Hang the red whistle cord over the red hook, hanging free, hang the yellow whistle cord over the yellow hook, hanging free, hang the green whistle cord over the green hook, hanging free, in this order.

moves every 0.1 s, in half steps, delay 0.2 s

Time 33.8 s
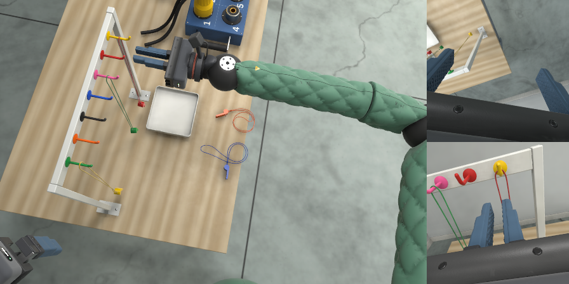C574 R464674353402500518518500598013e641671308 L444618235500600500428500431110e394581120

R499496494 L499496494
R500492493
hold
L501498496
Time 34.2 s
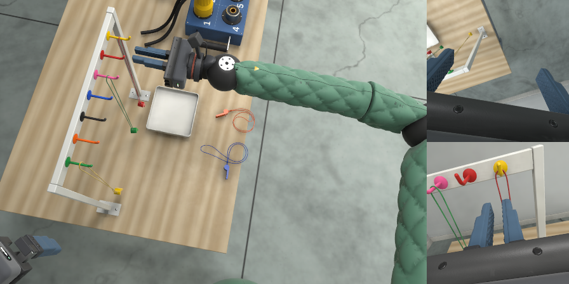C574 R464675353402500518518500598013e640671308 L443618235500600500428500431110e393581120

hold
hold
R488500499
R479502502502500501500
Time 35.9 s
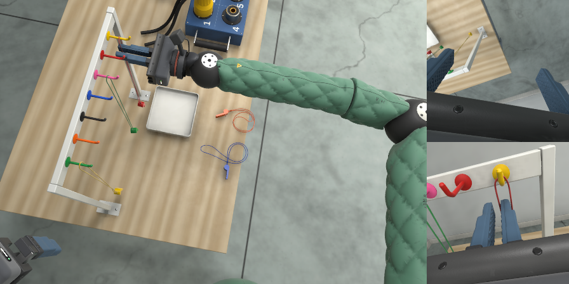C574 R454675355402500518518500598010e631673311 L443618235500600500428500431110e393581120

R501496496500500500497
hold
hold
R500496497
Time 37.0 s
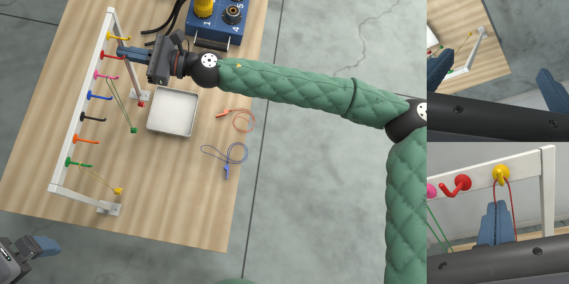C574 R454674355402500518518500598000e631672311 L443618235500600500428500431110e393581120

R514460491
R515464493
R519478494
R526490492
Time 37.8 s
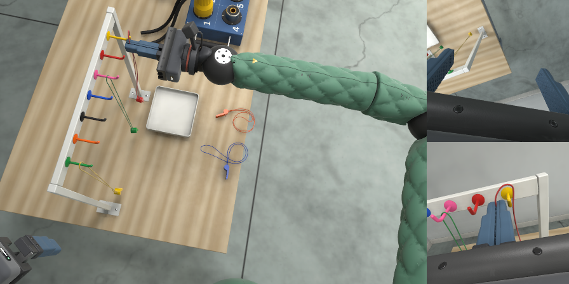C574 R462665353402500519519500598000e639662310 L443618235500600500428500431110e393582120

R520510445
R495512442
R481510454
R483504473
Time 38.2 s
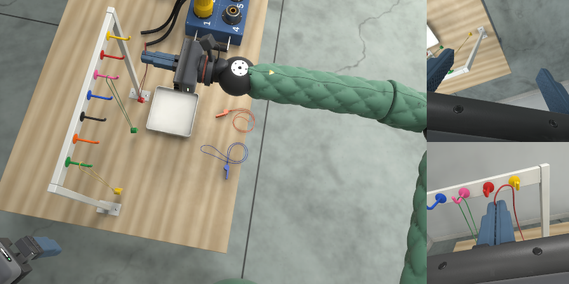C574 R470666345402500519519500598000e648663306 L444617235500600500428500431110e393582120

R491498486
hold
hold
hold
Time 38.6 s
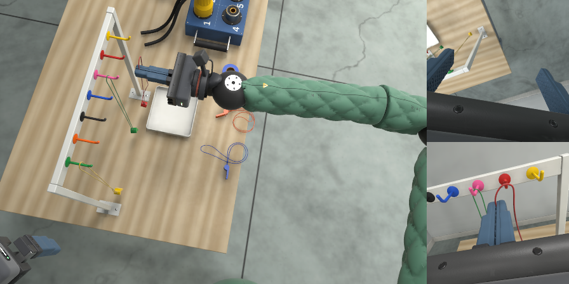C574 R467668339402500519519500598000e646665307 L443618235500600500428500431110e393582120

hold
hold
hold
hold
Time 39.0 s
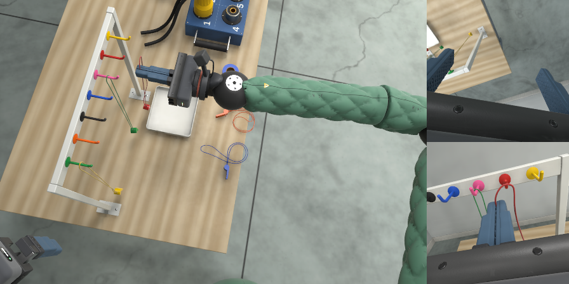C574 R467668339402500519519500598000e646665307 L444618235500600500428500431110e393582120

hold
hold
hold
hold
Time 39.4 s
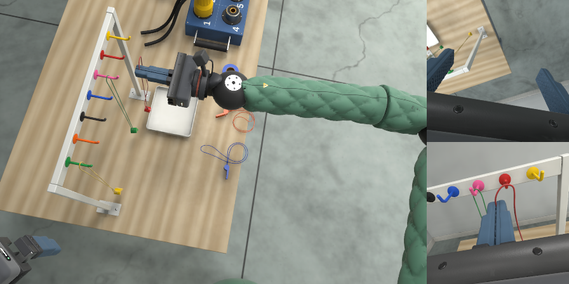C574 R467668339402500519519500598000e646665307 L443618235500600500428500431110e393582120

hold
hold
R488492499500498503500
R477490501
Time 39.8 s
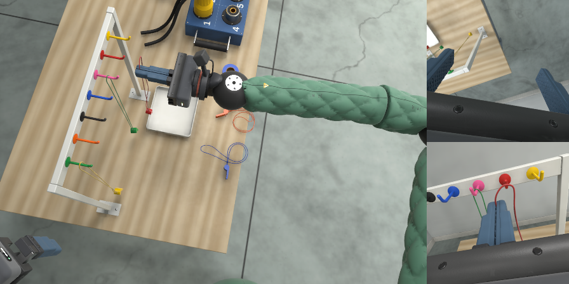C574 R467668339402500519519500598000e646665307 L443618235500600500428500431110e393582120

R467492501
R463492503
R463494503
R466496503
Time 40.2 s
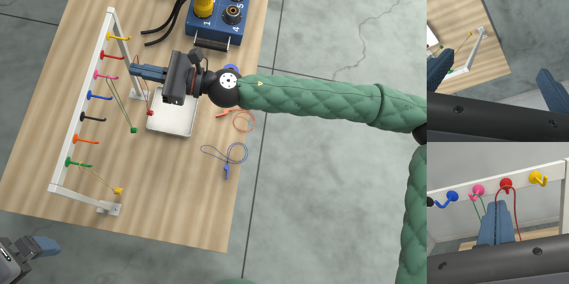C574 R463667340402499518518500598000e642666309 L443618235500600500428500431110e393582120

R473504500
R477512501
R480518503
R482522504
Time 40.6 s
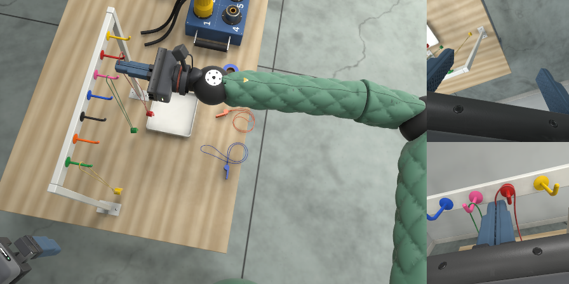C574 R456668341402499518518500598000e635667311 L443618235500600500428500431110e393582120

R490522503
R494518501
R497508500
hold
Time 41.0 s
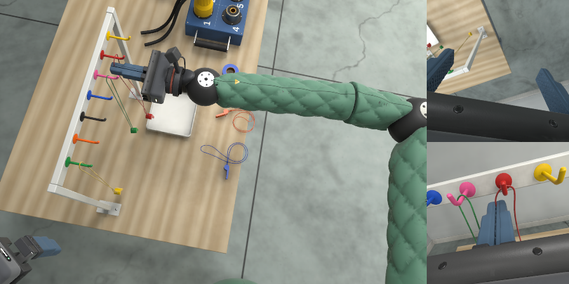C574 R452672342402499518518500598000e632671311 L443618235500600500428500431110e393582120

hold
hold
hold
hold
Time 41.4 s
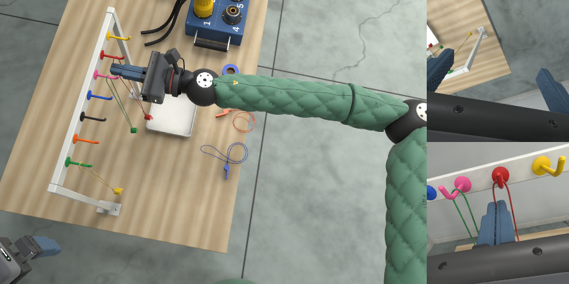C574 R452674343402499518518500598000e631673311 L443618235500600500428500431110e393582120

R502496497
hold
hold
hold
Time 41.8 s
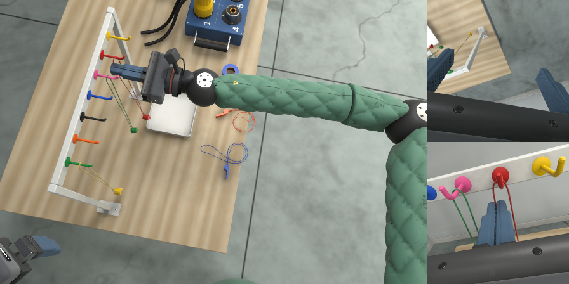C574 R452674343402499518518500598000e631673311 L443618235500600500428500431110e393582120

hold
hold
hold
hold
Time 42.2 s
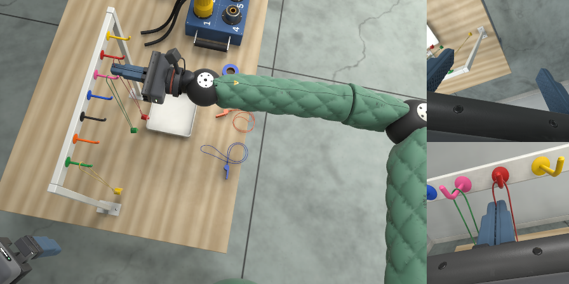C574 R452674343402499518518500598000e631673311 L443618235500600500428500431110e393582120

R500496497500500500513
hold
hold
hold
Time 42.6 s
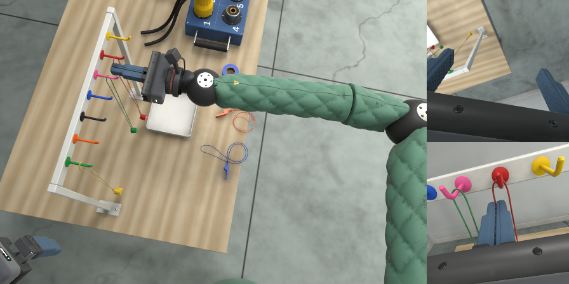C574 R452674343402499518518500598000e631673311 L443618235500600500428500431110e393582120

hold
hold
hold
hold
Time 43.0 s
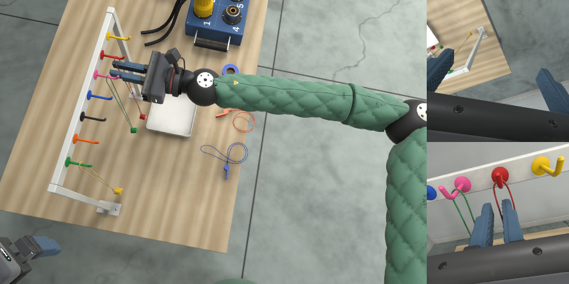C574 R452674343402499518518500598013e631673311 L443618235500600500428500431110e393582120

R506496492501500498500
R514496491
R524494490
R532498486498500499500
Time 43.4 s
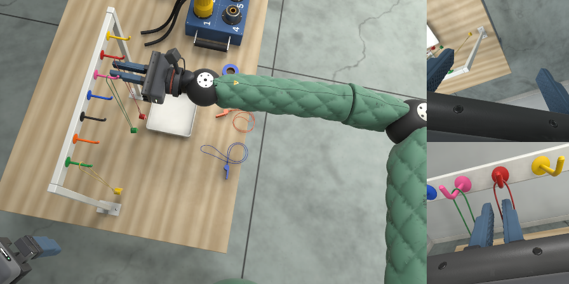C574 R452674343402500518518500598013e632672311 L443618235500600500428500431110e393582120

R535496469
R530496448
R517496421e512514494
R503496401
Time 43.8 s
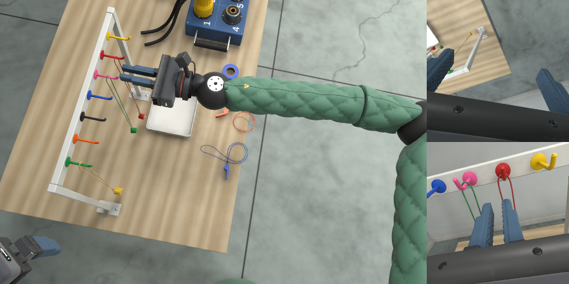C574 R459674339402500518518500598013e638671309 L443618235500600500428500431110e393581120

R492496388
R486496386
R482496388
R480496387
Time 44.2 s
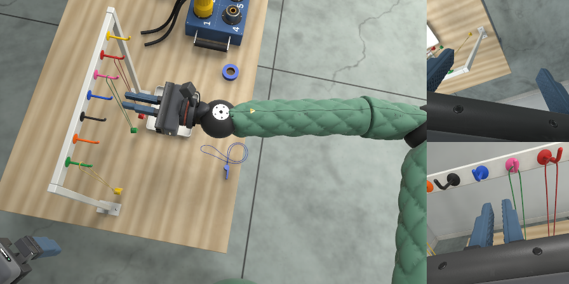C574 R461674323402500518518500598013e641672308 L443618235500600500428500431110e393582120

R478496388
R476496394
R476496404
R479496420
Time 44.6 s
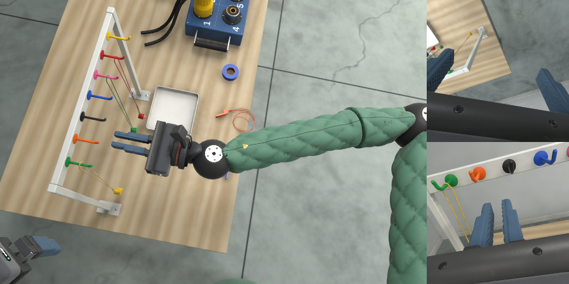C574 R456674297402500518518500598013e634674310 L443618235500600500428500431110e393582120

R484498444
R492498467
R497496483
L502496497
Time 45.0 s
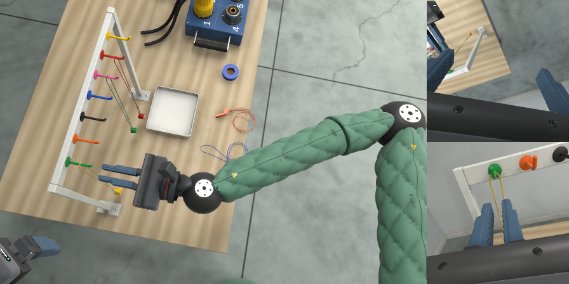C574 R451674281402500518518500598013e624678312 L443618235500600500428500431110e394582120

hold
hold
hold
hold
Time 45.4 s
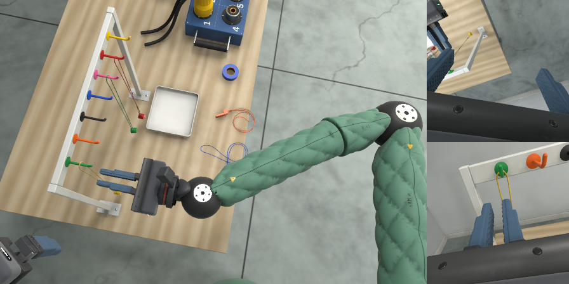C574 R451674279402500518518500598013e623678312 L444617235500600500428500431110e394581120

R499498494
L501498496
R500498497
hold
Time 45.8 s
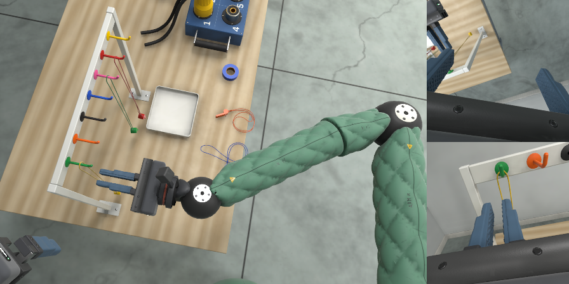C574 R451674279402500518518500598013e623678312 L443618235500600500428500431110e394582120

hold
hold
R488500499
R479502502
R468502504
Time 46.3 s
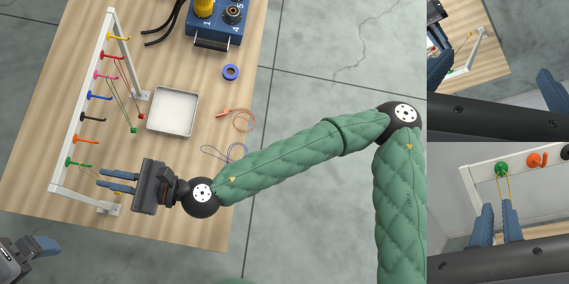C574 R451674279402500518518500598013e623678312 L443618235500600500428500431110e394582120

R465500504
R467498501
R474496501
R483496500
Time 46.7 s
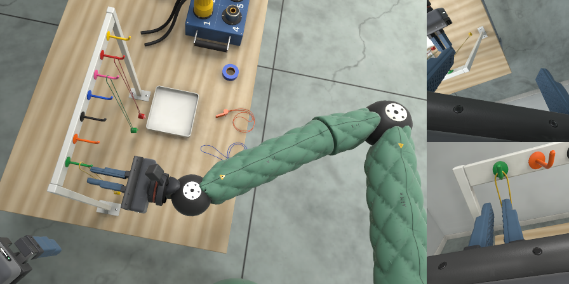C574 R445675280402500518518500598013e617679313 L443618235500600500428500431110e394582120

R491496499
hold
R498498496
R498498496502500501497
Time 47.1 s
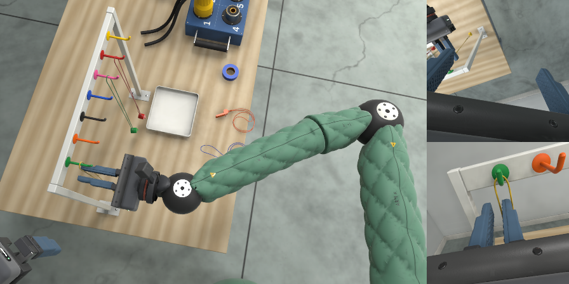C574 R441675281402500518518500598013e613680314 L443618235500600500428500431110e394581120

hold
hold
R501496496500500500497
hold
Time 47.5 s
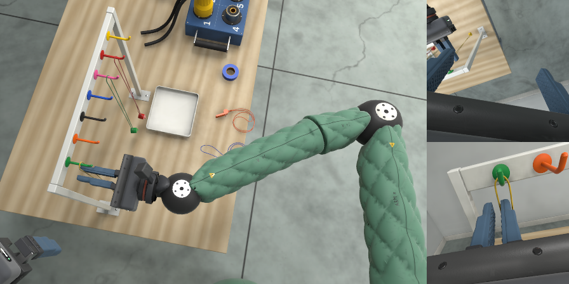C574 R440675281402500518518500598010e613680314 L443618235500600500428500431110e394582120

R500496497500500500497
hold
hold
R501498496
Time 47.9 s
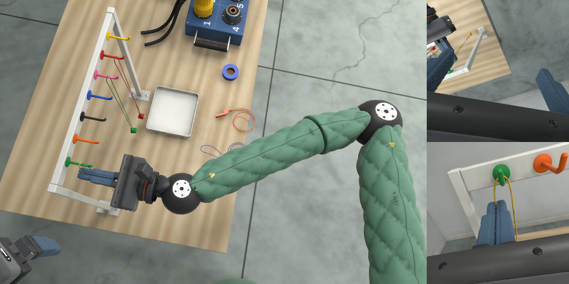C574 R440675281402500518518500598000e613680314 L443618235500600500428500431110e394582120

hold
hold
hold
hold
